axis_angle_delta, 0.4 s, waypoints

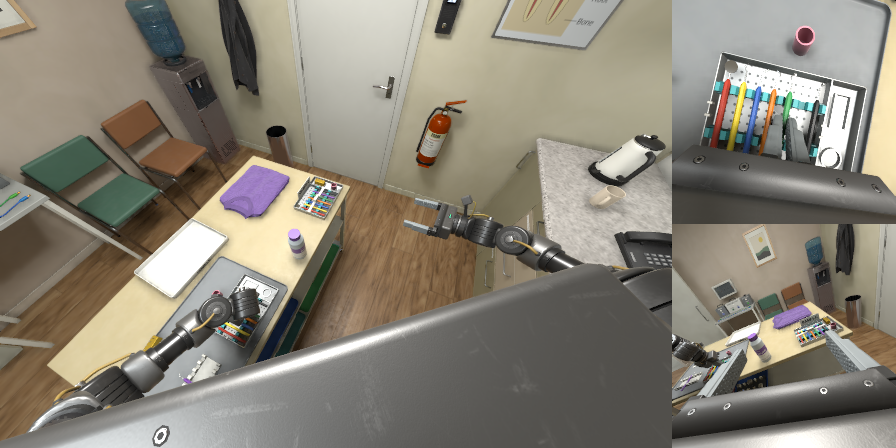R 478 -378 298, 69 71 -16, 70 -70 -14, 110. L 402 254 41, 26 33 -91, 78 -63 0, 7. Base. Camera 119 -19 881, 54 -15 -83, -26 -96 0

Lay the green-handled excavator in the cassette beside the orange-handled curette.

right position: 0.0 0.0 0.0
left position: 0.1 0.1 -1.0; gripper: 0.0
base: 0.0 0.0 0.0
